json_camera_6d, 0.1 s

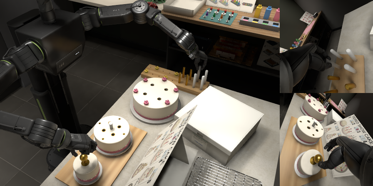R -206 214 896, 2 74 67, 92 -28 29, 44, tips 13 11 104, 20 67 105, 5 68 105, -8 34 56, -18 32 50. L 320 -135 1315, 2 74 67, -96 19 -18, 6, tips 13 -30 104, 20 -49 106, 5 -49 105, -8 -34 48, -18 -34 44. Base. Camera 1811, -2 -74 -67
{"right": {"position": [-0.206, 0.214, 0.896], "rotation": [-0.403, -0.606, 0.686, 0.915, -0.282, 0.289], "gripper": 0.044, "thumb": [0.013, 0.011, 0.104], "index": [0.020, 0.067, 0.105], "middle": [0.005, 0.068, 0.105], "ring": [-0.008, 0.034, 0.056], "little": [-0.018, 0.032, 0.050]}, "left": {"position": [0.320, -0.135, 1.315], "rotation": [0.262, 0.642, -0.721, -0.965, 0.193, -0.179], "gripper": 0.006, "thumb": [0.013, -0.030, 0.104], "index": [0.020, -0.049, 0.106], "middle": [0.005, -0.049, 0.105], "ring": [-0.008, -0.034, 0.048], "little": [-0.018, -0.034, 0.044]}, "base": [0.000, 0.000, 0.000]}

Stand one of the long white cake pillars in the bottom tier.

{"right": {"position": [-0.207, 0.214, 0.896], "rotation": [-0.403, -0.606, 0.686, 0.915, -0.282, 0.289], "gripper": 0.044, "thumb": [0.013, 0.011, 0.104], "index": [0.020, 0.068, 0.105], "middle": [0.005, 0.068, 0.105], "ring": [-0.008, 0.034, 0.056], "little": [-0.018, 0.032, 0.050]}, "left": {"position": [0.315, -0.164, 1.286], "rotation": [0.258, 0.643, -0.721, -0.966, 0.186, -0.179], "gripper": 0.000, "thumb": [0.014, -0.042, 0.101], "index": [0.019, -0.042, 0.104], "middle": [0.005, -0.044, 0.103], "ring": [-0.008, -0.034, 0.048], "little": [-0.018, -0.034, 0.044]}, "base": [0.000, 0.000, 0.000]}
